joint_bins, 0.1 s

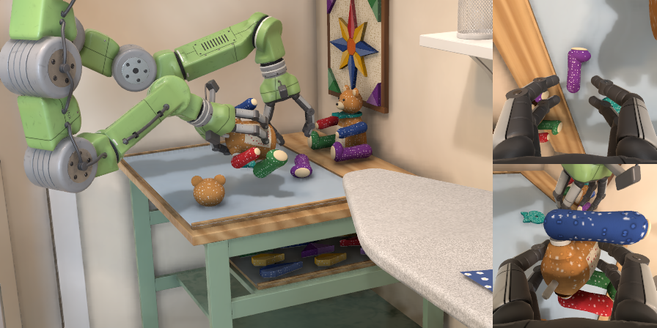R joints -35 -17 13 112 150 59 -117, 506 38 132, 79 32 -52, 55 -74 39, 64, tips 20 -39 146, 18 41 147, -18 42 146, -18 -41 147. L joints -7 22 27 59 145 114 132, 651 120 105, 24 -7 -97, -92 30 -25, 48, tips 19 32 147, 18 -32 146, -18 -32 146, -18 32 147. Torso joints 729. Base. Camera -137 -1600 577, 35 90 -28, 93 -37 -4

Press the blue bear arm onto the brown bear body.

128 128 128 128 128 128 128 99 128 128 128 128 128 128 128 128 128 128 128 128 128 128 127 128 130 124 128 98 128 128 128 128 128 128 128 128 128 128 128 128 128 128 128 128
